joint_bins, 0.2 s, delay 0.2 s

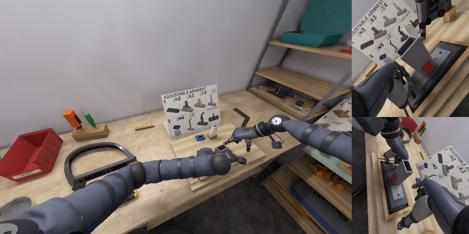R joints 82 58 -99 88 120 -52 -62, 536 -259 119, 0 0 -100, 23 97 0, 71, tips 15 -12 123, 15 105 124, 6 43 75, -10 40 66, -21 39 60. L joints 44 -4 -75 92 4 -104 85, 458 -108 60, 0 0 -100, -98 -21 0, 1, tips 17 -34 106, 18 -57 108, 6 -43 70, -10 -40 63, -21 -40 57. Torso joints 808. Base. Head 7 41. Camera 134 11 647, 75 10 -66, 13 -99 0

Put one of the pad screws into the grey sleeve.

128 128 128 128 128 128 128 189 128 128 128 128 128 128 128 128 128 128 128 128 128 128 128 132 129 123 128 133 129 133 0 128 128 128 128 128 128 128 128 128 128 128 128 128 128 128 128 128 128 128 128 128
